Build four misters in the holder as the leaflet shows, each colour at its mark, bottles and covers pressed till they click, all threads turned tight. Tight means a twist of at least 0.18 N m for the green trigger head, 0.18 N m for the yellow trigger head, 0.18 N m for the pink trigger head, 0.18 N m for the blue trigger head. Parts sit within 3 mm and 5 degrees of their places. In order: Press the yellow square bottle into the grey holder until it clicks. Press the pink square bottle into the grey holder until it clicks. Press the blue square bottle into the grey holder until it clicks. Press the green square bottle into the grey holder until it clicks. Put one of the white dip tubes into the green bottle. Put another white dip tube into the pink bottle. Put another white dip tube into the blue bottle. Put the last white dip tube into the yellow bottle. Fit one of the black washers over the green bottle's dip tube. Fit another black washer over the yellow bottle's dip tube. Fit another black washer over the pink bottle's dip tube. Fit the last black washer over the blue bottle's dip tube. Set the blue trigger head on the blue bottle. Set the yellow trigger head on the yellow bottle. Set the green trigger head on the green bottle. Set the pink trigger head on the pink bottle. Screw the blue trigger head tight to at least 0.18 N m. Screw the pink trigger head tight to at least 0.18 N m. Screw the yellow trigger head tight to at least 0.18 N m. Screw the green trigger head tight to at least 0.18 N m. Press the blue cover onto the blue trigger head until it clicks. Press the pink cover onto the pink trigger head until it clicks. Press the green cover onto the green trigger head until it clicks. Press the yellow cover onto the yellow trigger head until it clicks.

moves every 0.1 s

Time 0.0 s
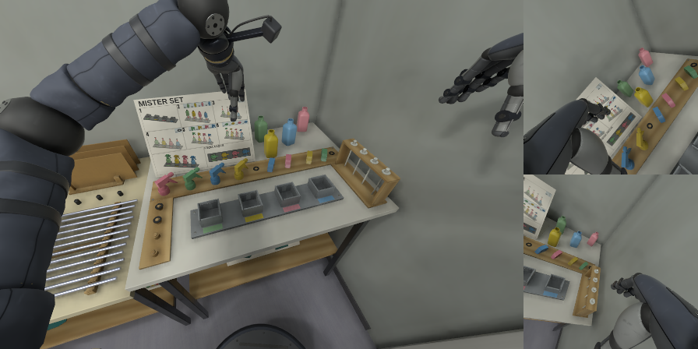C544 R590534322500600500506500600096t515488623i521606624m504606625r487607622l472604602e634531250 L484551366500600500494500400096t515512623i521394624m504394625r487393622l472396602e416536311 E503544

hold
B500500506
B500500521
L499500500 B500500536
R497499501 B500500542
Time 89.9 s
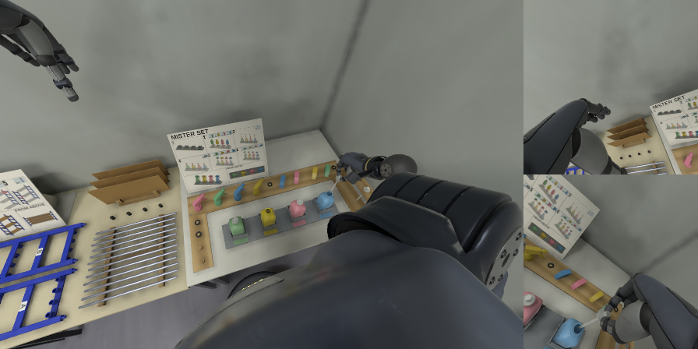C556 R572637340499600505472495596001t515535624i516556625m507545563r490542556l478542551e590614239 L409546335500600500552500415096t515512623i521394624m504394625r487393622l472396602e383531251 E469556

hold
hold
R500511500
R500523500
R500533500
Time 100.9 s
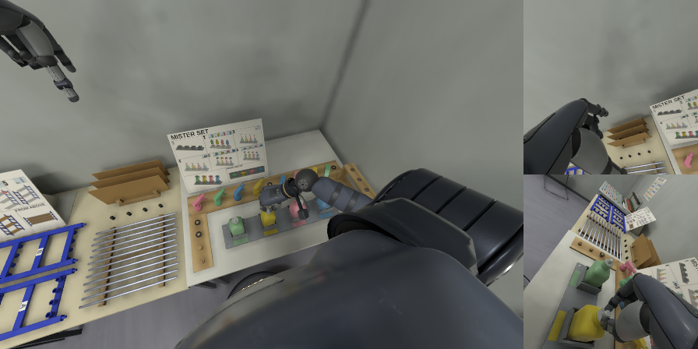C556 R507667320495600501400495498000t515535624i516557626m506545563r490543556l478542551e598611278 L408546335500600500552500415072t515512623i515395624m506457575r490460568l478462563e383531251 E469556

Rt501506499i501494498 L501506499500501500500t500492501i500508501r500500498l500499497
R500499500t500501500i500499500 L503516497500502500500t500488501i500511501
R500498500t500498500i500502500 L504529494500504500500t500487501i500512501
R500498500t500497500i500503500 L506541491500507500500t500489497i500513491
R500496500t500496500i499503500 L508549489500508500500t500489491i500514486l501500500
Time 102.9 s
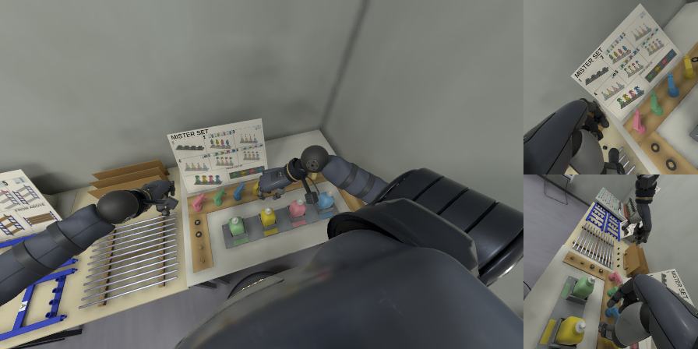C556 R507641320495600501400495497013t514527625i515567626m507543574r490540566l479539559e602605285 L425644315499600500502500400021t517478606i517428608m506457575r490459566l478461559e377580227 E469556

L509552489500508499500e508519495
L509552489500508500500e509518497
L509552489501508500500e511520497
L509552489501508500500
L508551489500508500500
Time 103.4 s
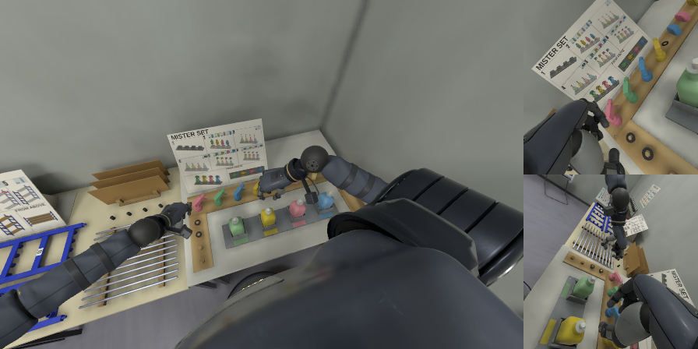C556 R507641320495600501400495497013t514527625i515567626m507543574r490540566l479539559e602605285 L430673309500600500487500401021t517478606i517428608m506457575r490459566l478461559e383592225 E469556

R500500499 L508549490500507500500
L506543492500506500500
L505532494500504500500
L502518497
L500507499
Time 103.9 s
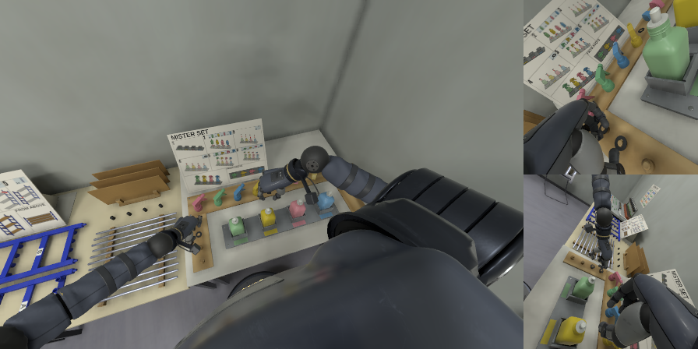C556 R507641320495600501400495497013t514527625i515567626m507543574r490540566l479539559e602605285 L433693305500600499477499403021t517478606i517428608m506457575r490459566l478461559e390600226 E469556

L500501500501500500500
hold
hold
L499510501
L497519501
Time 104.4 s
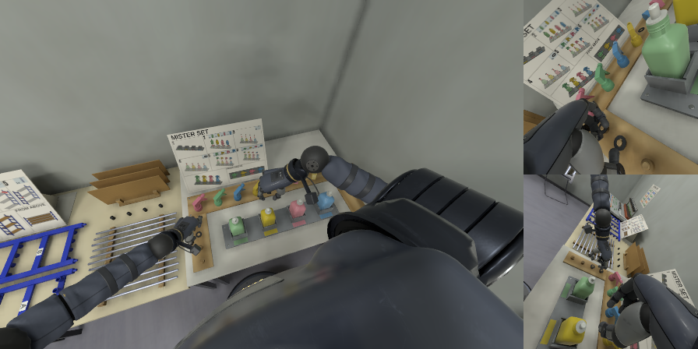C556 R507641320495600501400495497013t514527625i515567626m507543574r490540566l479539559e602605285 L433695306500600500478500403021t517478606i517428608m506457575r490459566l478461559e391602226 E469556

L498521501
L499518500
L501510500
hold
hold
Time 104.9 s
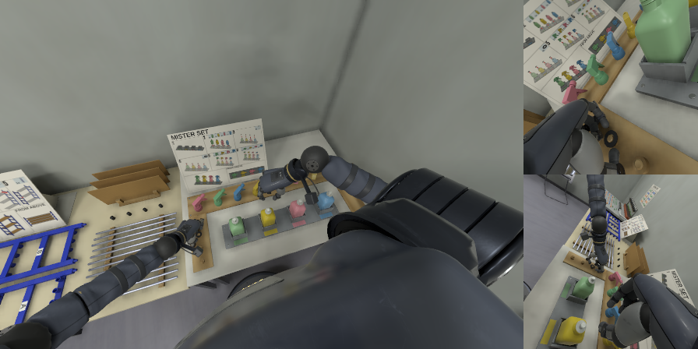C556 R507641320495600501400495497013t514527625i515567626m507543574r490540566l479539559e602605285 L432702306500600500477500403021t517478606i517428608m506457575r490459566l478461559e395605227 E469556

hold
Lt501495500i501505500
hold
Li500505500
Lt500498500i500505500
Li501505500
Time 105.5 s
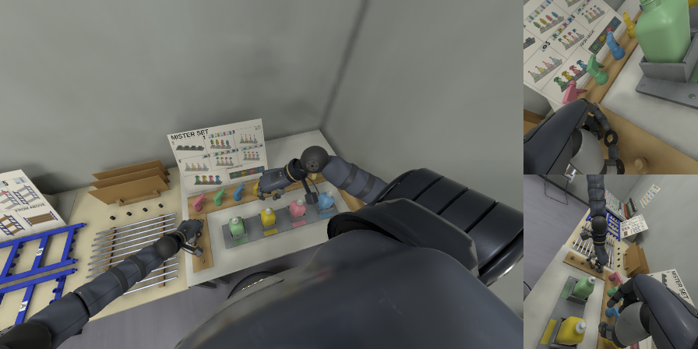C556 R507641320495600501400495497013t514527625i515567626m507543574r490540566l479539559e602605285 L432702306500600500477500403013t518473607i517434608m506457575r490459566l478461559e395605227 E469556

Lt500498500i501505500
Lt500497500i501505500
Lt500500499i500501499
Lt500498498i500503498m500500498r500500499l501500499
Lt500497498m500500497r500500497l501500497
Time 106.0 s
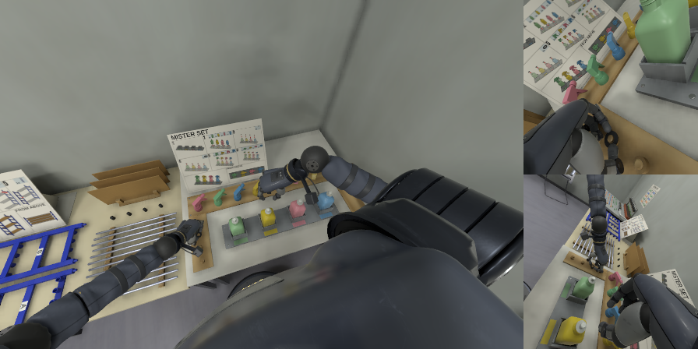C556 R507641320495600501400495497013t514527625i515567626m507543574r490540566l479539559e602605285 L432702306500600500477500403011t517473606i518438608m506457574r490459566l479461559e395605227 E469556

Lt500496499i500504499m500500497
Lm500500497r500500497l500500497
Li501505498m500500497r500500497l500500498
Lm500500497l500499498
Lm500500497r500499497l500499498
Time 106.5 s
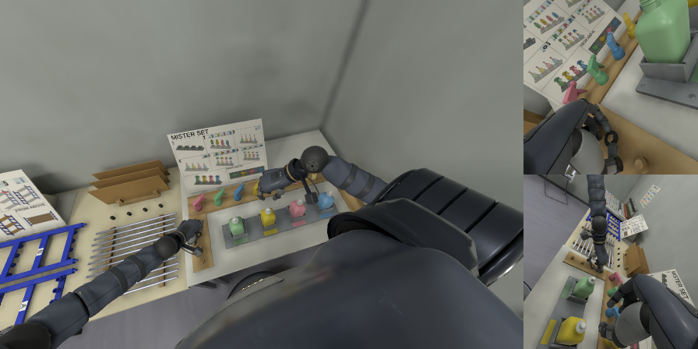C556 R507641320495600501400495497013t514527625i515567626m507543574r490540566l479539559e602605285 L432702306500600500477500403010t518471607i518437608m506457569r490460561l479460555e395605227 E469556

L500496500
L500486500m500499498l500499499
L506474501500502500500e486485503
L517466502500505500500
L528463503500508500500
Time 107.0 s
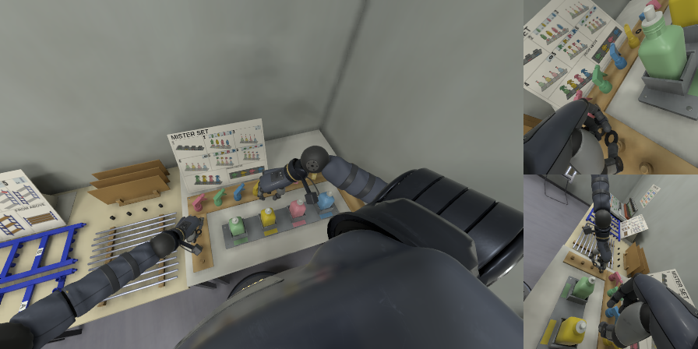C556 R507641320495600501400495497013t514527625i515567626m507543574r490540566l479539559e602605285 L436692306500600501474501403010t518471607i518437608m506456566r490459559l478459553e390600228 E469556

L535465503499511500500
L539466504499512500500
L540467505500512500500
L540468505500512500500
L539467505500512500500e504485528
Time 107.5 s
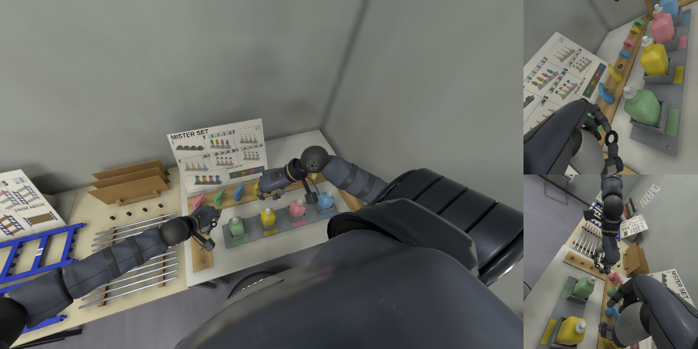C556 R507641320495600501400495497013t514527625i515567626m507543574r490540566l479539559e602605285 L456673308499600501454500411010t518471607i518437608m506456566r490459559l478459553e389593238 E469556

L540470504500512500500e507485530
L541476504500512500500
L534488504499510500500
L520504503499506499500
L508511501500503499500
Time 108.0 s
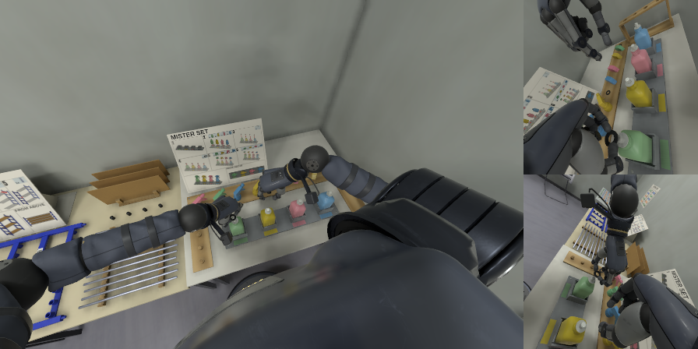C556 R507641320495600501400495497013t514527625i515567626m507543574r490540566l479539559e601605285 L474664310499600500438500421010t518471607i518437608m506456566r490459559l478459553e395589251 E469556

hold
hold
hold
hold
L501504500
